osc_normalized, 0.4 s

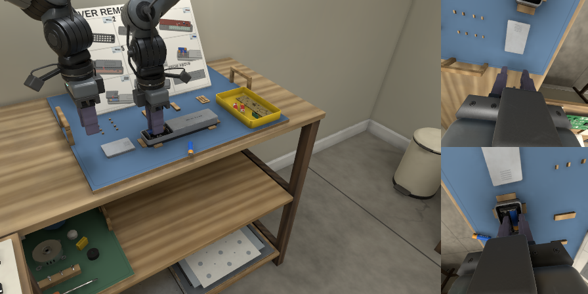R 282 78 47, 0 0 -100, 100 0 0, 20. L 276 241 109, 0 1 -100, -100 0 0, 31. Base. Camera -412 356 530, 65 -47 -60, -56 -83 4

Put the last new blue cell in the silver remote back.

[-0.144, -0.071, 0.148, 0.003, -0.002, 0.391, 0.51, 0.000, 0.000, 0.000, 0.000, 0.000, 0.000, 0.33, 0.000, 0.000, 0.000]
